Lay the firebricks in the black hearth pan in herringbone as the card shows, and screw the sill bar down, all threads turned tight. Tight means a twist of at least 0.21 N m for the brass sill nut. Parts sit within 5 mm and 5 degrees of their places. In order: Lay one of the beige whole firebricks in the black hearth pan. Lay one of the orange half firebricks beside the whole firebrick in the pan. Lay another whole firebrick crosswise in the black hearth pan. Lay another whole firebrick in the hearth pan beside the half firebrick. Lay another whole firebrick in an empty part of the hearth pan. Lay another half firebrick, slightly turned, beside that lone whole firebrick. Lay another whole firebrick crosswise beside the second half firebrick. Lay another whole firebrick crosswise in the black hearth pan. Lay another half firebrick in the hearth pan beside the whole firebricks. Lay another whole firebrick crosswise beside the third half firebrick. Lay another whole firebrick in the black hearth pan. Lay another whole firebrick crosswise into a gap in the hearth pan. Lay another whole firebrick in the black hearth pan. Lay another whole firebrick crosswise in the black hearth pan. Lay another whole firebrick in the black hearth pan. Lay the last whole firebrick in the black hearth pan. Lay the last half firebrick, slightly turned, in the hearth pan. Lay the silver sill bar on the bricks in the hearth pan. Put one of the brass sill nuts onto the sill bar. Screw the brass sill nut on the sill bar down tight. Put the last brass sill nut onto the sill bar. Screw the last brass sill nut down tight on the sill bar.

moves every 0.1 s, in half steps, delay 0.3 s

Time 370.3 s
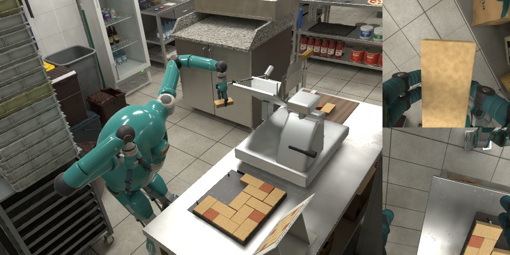C534 R417732507500600500542500591126t500425646i512574647m488574647e355709484 L518763701500600500522500402049t500533645i512467646m488467646e451702735

L457492383500526500500e561518490
L465496380500524500500
L469500380500524502500
L473502378500524502500
L477504376500522500500
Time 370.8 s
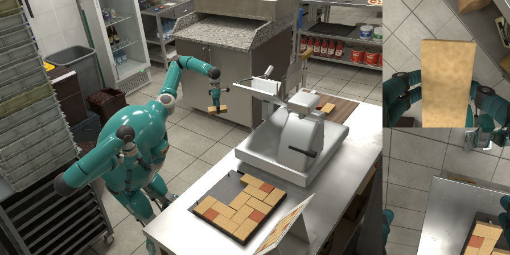C534 R417732507500600500542500591126t500425646i512574647m488574647e356709484 L506761673501600500501500400049t500533645i512467646m488467646e464704732

L481506377498522500500e626536409
L485508377498522502500e615532391
L489510375500520502500e604530376
L491514375500520500500e586526369
L493514375498520500500
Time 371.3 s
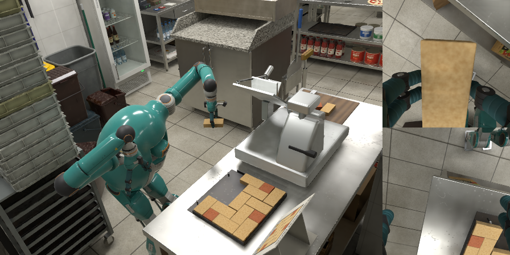C534 R417732507500600500542500591126t500425646i512574647m488574647e356709484 L500762640501600500479500402049t500533645i512467646m488467646e498714710

L495516376498520500500
L499516376498520500500
L501518378500520500500
L505520378500518500500
L507522378498518500500
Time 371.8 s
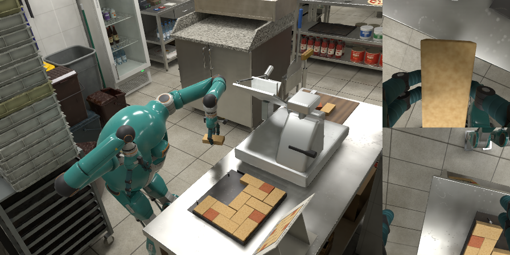C534 R417732507500600500542500591126t500425646i512574647m488574647e356709484 L498767605500600501461500408049t500533645i512467646m488467646e515721673

L509522378498518500500
L511522378498518500500
L513524379498516500500
L515524379496516500500
L517524385496516498500
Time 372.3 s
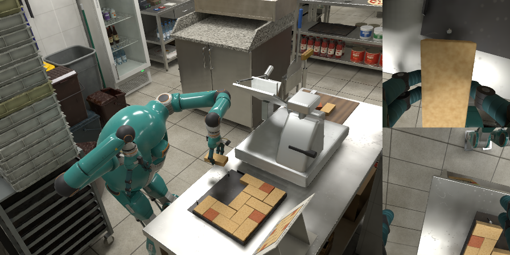C534 R417732507500600500542500591126t500425646i512574647m488574647e356709484 L500773571500600501445501416049t500533645i512467646m488467646e514726640

L516522393498514498500
L513518417498512500500
L511510445498508500500
L510504473
hold
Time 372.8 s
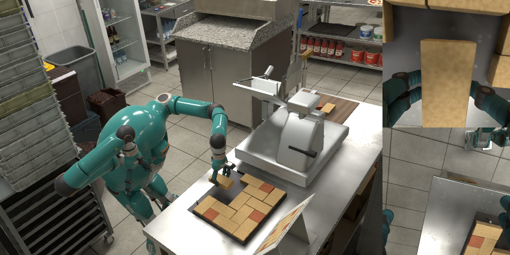C534 R417732507500600500542500591126t500425646i512574647m488574647e356709484 L503780540500600501434501425049t500533645i512467646m488467646e500728612

hold
hold
L500498500
hold
L500506498498502500500
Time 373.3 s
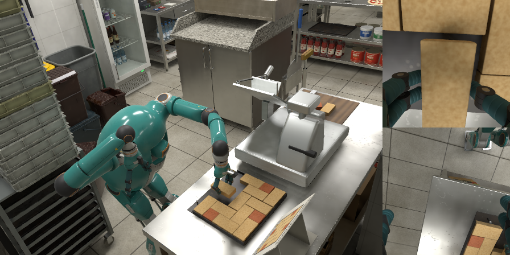C534 R417732507500600500542500591126t500425646i512574647m488574647e356709484 L505781535500600500432500426049t500533645i512467646m488467646e497728609

L500520496
L502532498
L500536498
L502534498
L504524496
L506514496t500487497i500511498m500511498
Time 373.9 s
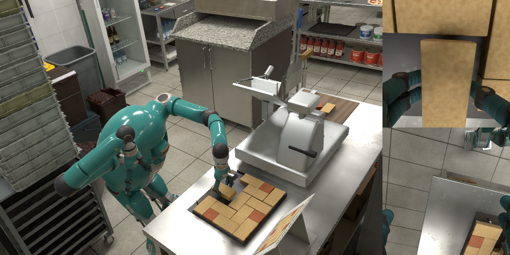C534 R417732507500600500542500591126t500425646i512574647m488574647e356709484 L505786534500600500432500427049t500533645i512467646m488467646e497732609

L502506498t500499500i500501500m500501500
Lt500502500i500498500m500498500
Lt500502500i500497500m500497500
L500500500t500502500i500497500m500497500
Lt500502500
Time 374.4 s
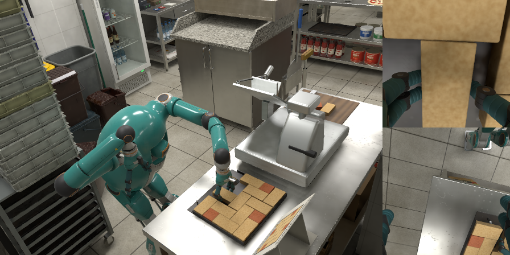C534 R417732507500600500542500591126t500425646i512574647m488574647e356709484 L506791533500600500432500427051t500534645i512466647m488466647e497734608

Li500499500m500499500
hold
L502498500496500504500t500501500
L502492502489500511500
L504488504483500517500
L506488504479500519500
L502488500479500519500
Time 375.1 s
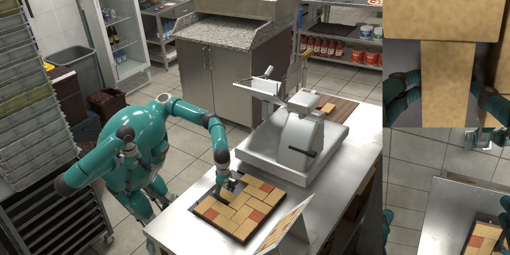C534 R417732507500600500542500591126t500425646i512574647m488574647e356709484 L506791533498600497432496427057t500537645i512463647m488463647e499734610

L496490496485500515500
L489496489492500508500
L481498481
L479500479
L483500481i500501500m500501500
